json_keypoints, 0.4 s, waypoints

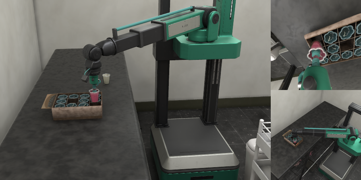R 455 -597 764, 0 0 -100, -12 -99 0, 0. Camera 1776 -527 1314, -92 8 -38, 9 100 -1
{"arm": {"points": [455.4, -597.8, 883.5, 456.7, -587.5, 763.6, 454.3, -607.3, 763.5]}}

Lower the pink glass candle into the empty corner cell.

{"arm": {"points": [454.2, -596.9, 838.5, 455.4, -586.5, 718.6, 453.0, -606.4, 718.5]}}
